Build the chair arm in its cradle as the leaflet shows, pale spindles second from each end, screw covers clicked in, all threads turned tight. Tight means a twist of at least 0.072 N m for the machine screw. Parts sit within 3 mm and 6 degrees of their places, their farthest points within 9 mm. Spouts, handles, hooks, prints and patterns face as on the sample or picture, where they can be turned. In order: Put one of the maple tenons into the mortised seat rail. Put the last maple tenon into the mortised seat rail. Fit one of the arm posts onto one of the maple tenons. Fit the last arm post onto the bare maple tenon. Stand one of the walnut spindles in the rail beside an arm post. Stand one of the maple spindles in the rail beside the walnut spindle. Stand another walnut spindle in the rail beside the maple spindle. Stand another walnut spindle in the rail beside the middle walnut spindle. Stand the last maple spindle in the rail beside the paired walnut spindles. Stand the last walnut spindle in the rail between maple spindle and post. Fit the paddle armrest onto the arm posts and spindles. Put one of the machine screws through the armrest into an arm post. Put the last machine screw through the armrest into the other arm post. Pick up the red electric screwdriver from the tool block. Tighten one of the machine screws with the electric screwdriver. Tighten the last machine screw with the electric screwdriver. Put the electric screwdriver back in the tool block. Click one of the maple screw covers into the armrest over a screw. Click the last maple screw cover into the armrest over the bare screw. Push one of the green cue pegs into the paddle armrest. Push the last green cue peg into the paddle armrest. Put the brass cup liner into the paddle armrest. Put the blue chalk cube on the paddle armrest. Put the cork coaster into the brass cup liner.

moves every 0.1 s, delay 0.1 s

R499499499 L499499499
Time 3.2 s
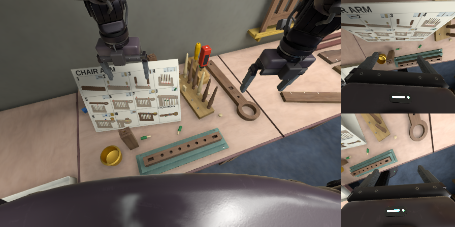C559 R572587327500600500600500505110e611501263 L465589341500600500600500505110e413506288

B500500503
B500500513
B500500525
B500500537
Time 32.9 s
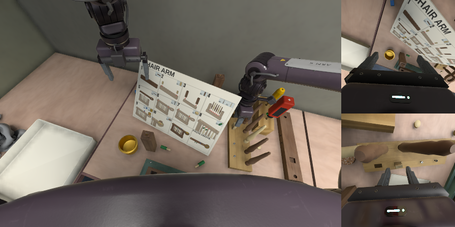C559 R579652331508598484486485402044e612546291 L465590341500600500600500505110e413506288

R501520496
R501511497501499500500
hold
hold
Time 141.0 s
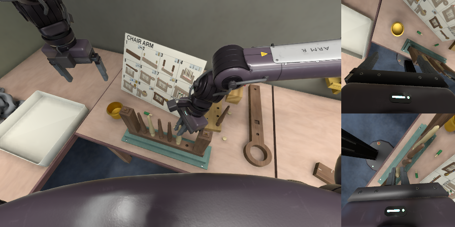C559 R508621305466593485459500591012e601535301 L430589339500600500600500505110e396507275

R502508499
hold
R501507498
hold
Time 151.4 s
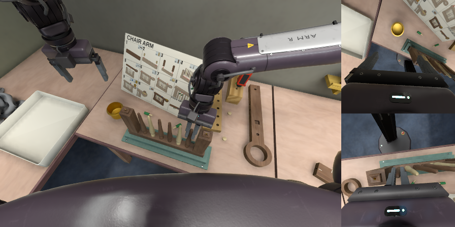C559 R518621300487593466406500535012e594529304 L431590339500600500600500505110e396507275

R502507499
hold
hold
hold
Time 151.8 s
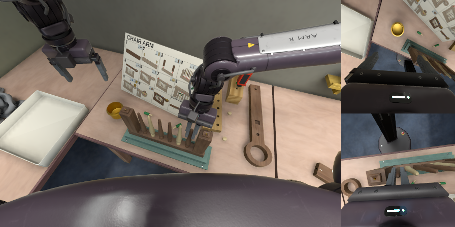C559 R518621300487593466406500535012e595529303 L430590339500600500600500505110e396507274

hold
R502503499
R502499499
hold
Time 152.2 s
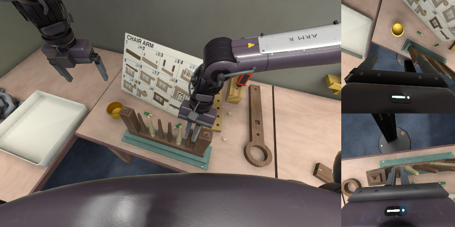C559 R519621300487593466406500535012e595529303 L431590339500600500600500505110e396507274

R501498498
hold
hold
R501498499500500499511
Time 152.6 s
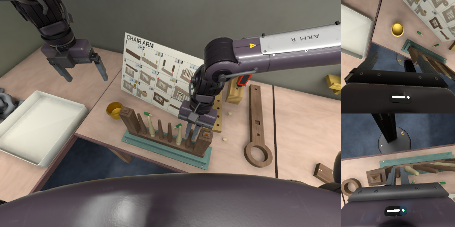C559 R518621299487593466406500535012e595529302 L431589338500600500600500505110e396507273

hold
hold
hold
hold
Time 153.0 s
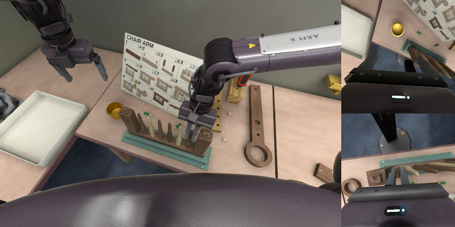C559 R518621299487593466406500535012e595529302 L431589338500600500600500505110e396507273

hold
R501499499500500500500
R501492500
R501483501
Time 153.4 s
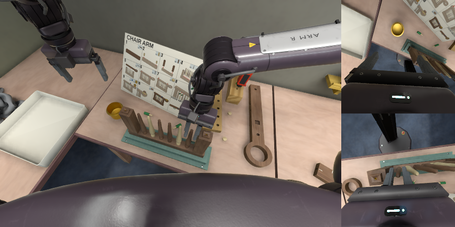C559 R519620299487593466406500535023e595528302 L430589338500600500600500505110e395507273

R502475502
R502470502
R502474501
R501482501
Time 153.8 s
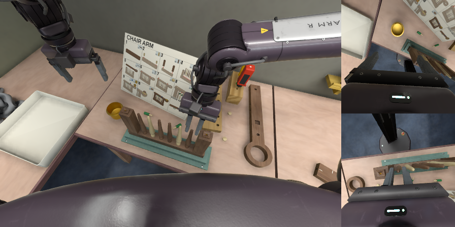C559 R519610301487593466407500536023e596524300 L430589338500600500600500505110e395507273

R501491500
R501497499
R500499499
hold
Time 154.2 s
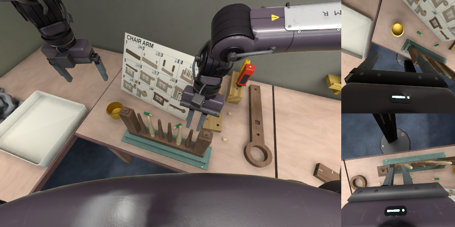C559 R519605301487593466407500535023e597522299 L430589339500600500600500505110e396507273

hold
hold
R512504505501500500540e504498496
R525509513502499499540
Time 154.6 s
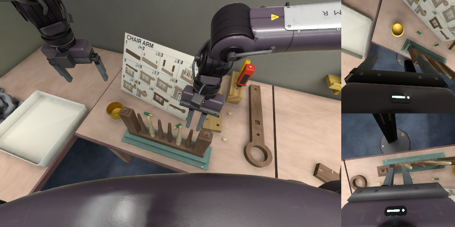C559 R520606301487593466406500535023e597522299 L431589339500600500600500505110e396507273

R535513519504499499540
R542517522504499499540
R545518523504499498540
R545519523505498498540e513504490
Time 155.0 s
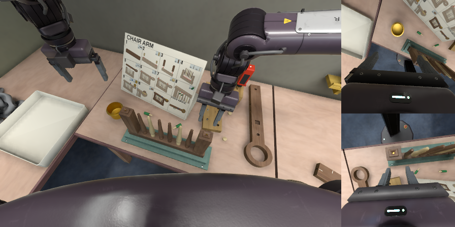C559 R536612311489595471406500534048e603523294 L430589339500600500600500505110e395507273

R544520523505498498530e512504491
R543520522505499498500e511506492
R543520521505499498500
R544520522505498498500
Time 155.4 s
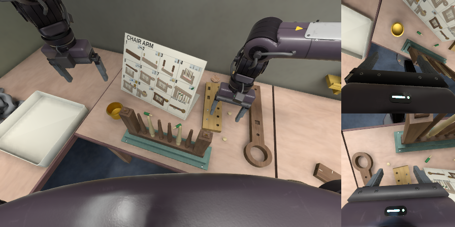C559 R555621321492597477405500532086e610526289 L430590339500600500600500505110e395507273

R544521522505498498500
R543521521505499498500
R543520521505499498500e507515497
R543520522505498498500e506516498
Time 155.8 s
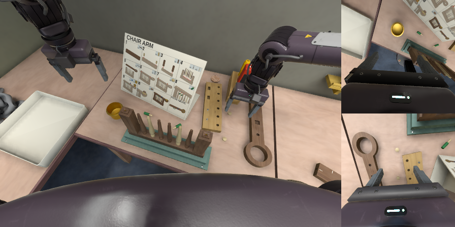C559 R574631332495598483405500530086e614530286 L430590338500600500600500505110e395507273

R543520521505498498500e505517499
R543520521505499498500e504519500
R543520521506499499500e502518501
R543521521506498499500e501517502
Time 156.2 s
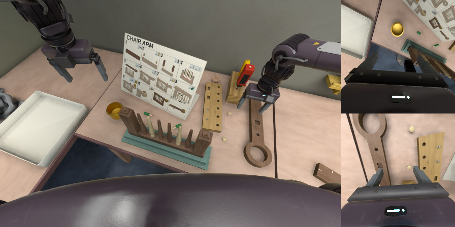C559 R594640342497599490404500527086e617538285 L430589338500600500600500505110e395507273

R543521520505498498500e499517505
R541520519505499498500e496519507
R533516516505499499500e496516506
R523511510504499499500
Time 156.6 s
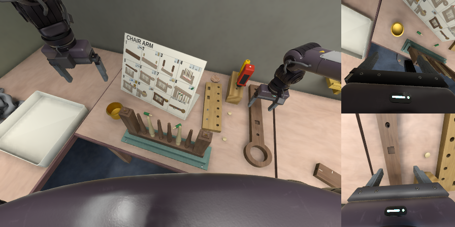C559 R612650351499600497403500525086e617545285 L430590338500600500600500505110e395507273

R511505505
hold
hold
hold
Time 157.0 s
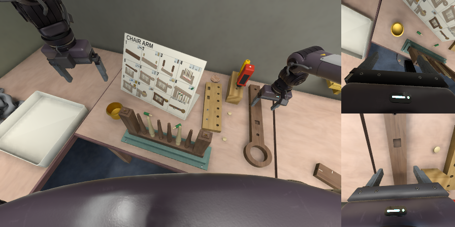C559 R617652353500600500403500524086e616548286 L430590338500600500600500505110e395507273

hold
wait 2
R498499498
hold
R498498499
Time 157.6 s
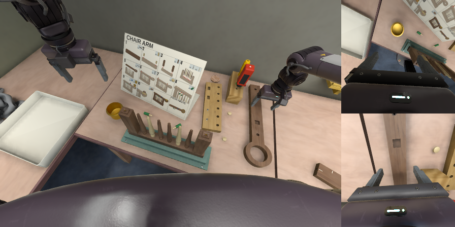C559 R617652353500600500403500524086e616548286 L430590338500600500600500505110e395507273

hold
hold
R499512498
R498524497
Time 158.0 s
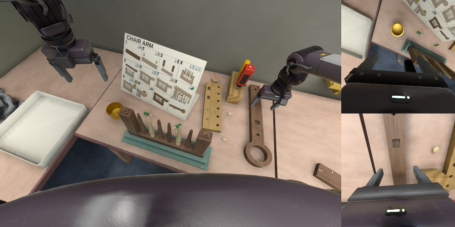C559 R617652353500600500403500524086e616548286 L430590338500600500600500505110e395507273

R498529497
R499528499
R499524499
R499518498
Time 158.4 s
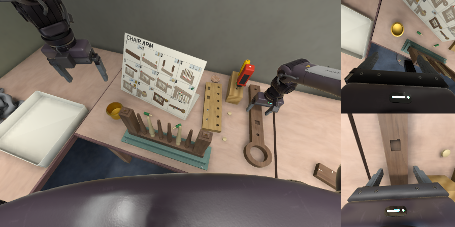C559 R616666353500600500403500524086e614553289 L430590338500600500600500505110e395507273

R499509498
hold
R499499499
hold
R499499499500500500460
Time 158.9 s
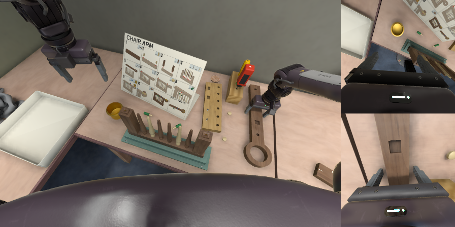C559 R616669353500600500403500524086e612556290 L430590338500600500600500505110e395507273

R500499499500500500460
R500499499500500500460
hold
R499498498500500500460
R499498498500500500460
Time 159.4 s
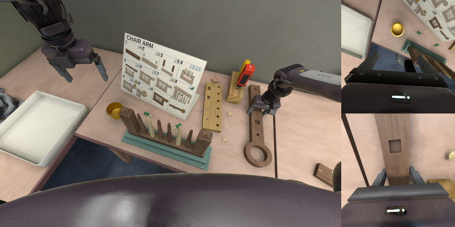C559 R616670353500600500403500524056e612557290 L430590338500600500600500505110e395507273

R499496499500500500490
R499485499501500500490
R499471500501500500490
R499457502504498499500
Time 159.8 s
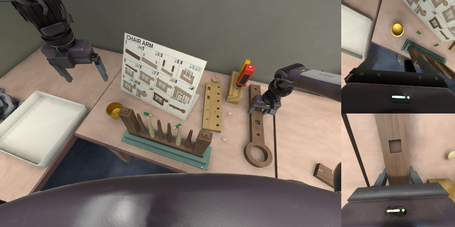C559 R616668352500600501403500524056e613555289 L430590338500600500600500505110e395507273

R498448504507496498500
R496445505508494498500
R493446505508493498500
R490447505508492499500
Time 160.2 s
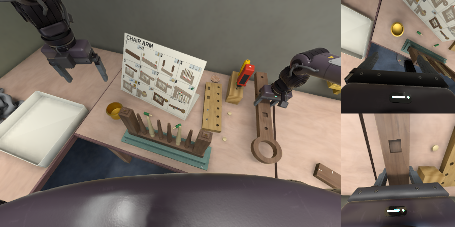C559 R616647355502599511402500518056e621546279 L430589338500600500600500505110e395507273

R487448503508491499500e508486482
R481449502507490499500
R475452499506488500500
R468458496505486500500
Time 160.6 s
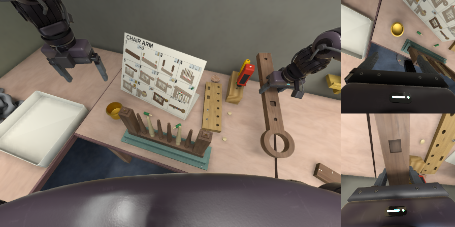C559 R610625357501597524400500504056e626541269 L430589338500600500600500505110e395507273

R462464494503485500500
R456472491501483501500
R451480489500482501500
R450486486498483500500
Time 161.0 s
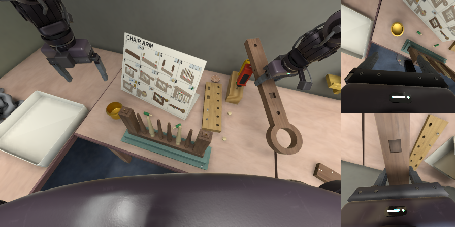C559 R594609355494596529402500480056e627539267 L430589339500600500600500505110e395507273

R450488486497483499500e490488519
R449490485497482499500e488484520
R449490485498482499500
R449491484497483498500
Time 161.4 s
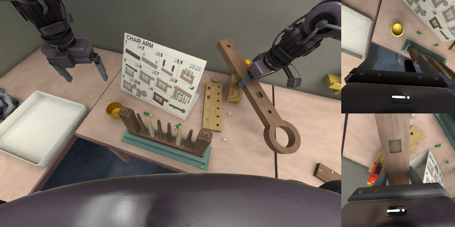C559 R572604349488596524411500454056e623534273 L430589338500600500600500505110e395507273

R449492484497483498500e478479527
R450493484497483498500e475477526
R451494485497483498500e471481528
R450495485497483497500
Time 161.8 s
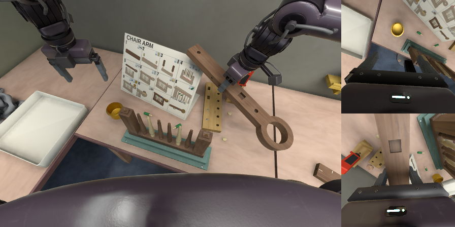C559 R550602342486598516426500433056e615526283 L430589338500600500600500505110e395507273

R450495485497484496500
R451496485496484496500e456478527
R452497487496484495500e451476524
R454499489497484494500e447483524
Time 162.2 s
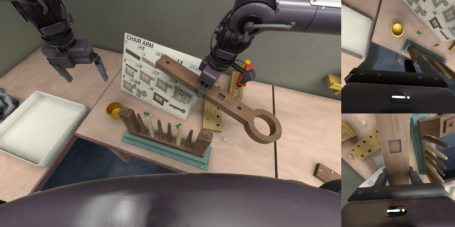C559 R528601336488599508446500416056e600518294 L430589338500600500600500505110e395507273

R457500491497485493500
R466501494497488493500
R477501496498492495500e461493508
R490500498499496498500e478494502
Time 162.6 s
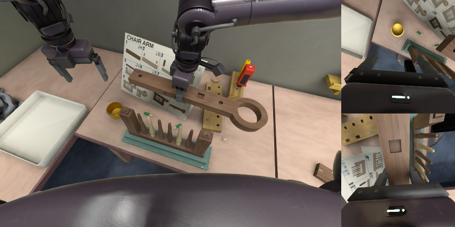C559 R510602333498600501466500406056e578513303 L431590338500600500600500505110e396507273

R500498498500499499500
hold
hold
hold
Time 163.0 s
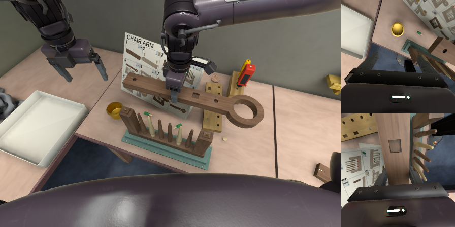C559 R507602332499600500469500405056e573511303 L431589338500600500600500505110e396507273

hold
hold
hold
hold
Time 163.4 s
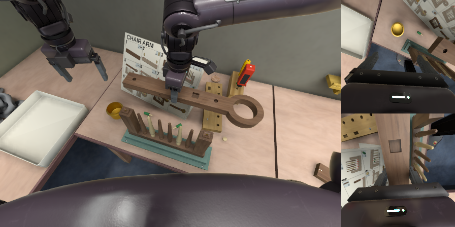C559 R507602332499600500469500405056e573511303 L431589338500600500600500505110e396507273

hold
R502498499
R504498499
hold
